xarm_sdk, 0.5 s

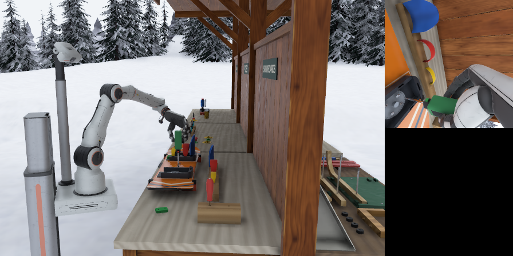R 577 174 259, -22 -69 -69, 96 -27 -3, 36, tips 20 36 176, 29 93 178, 6 94 178, -17 93 173, -39 92 155. Base. Camera 46 -1780 677, 30 94 -17, 95 -30 0
arm.set_servo_cartesian([576.8, 174.4, 259.4, -177.1, 46.7, 76.5])
arm.set_gripper_position(225)
arm.move_thumb(19.8, 36.2, 176.5)
arm.move_index(29.4, 93.5, 177.8)
arm.move_middle(5.9, 93.6, 178.0)
arm.move_ring(-17.4, 92.9, 173.0)
arm.move_little(-38.9, 91.7, 155.4)
base.move(0.0, 0.0, 0.0)

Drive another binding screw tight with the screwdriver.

arm.set_servo_cartesian([577.1, 177.8, 235.9, -176.8, 46.7, 76.7])
arm.set_gripper_position(131)
arm.move_thumb(16.6, 66.5, 167.4)
arm.move_index(29.4, 77.6, 173.5)
arm.move_middle(6.4, 85.3, 174.7)
arm.move_ring(-17.7, 89.1, 171.7)
arm.move_little(-38.3, 90.5, 155.2)
base.move(-0.1, 0.1, 0.0)
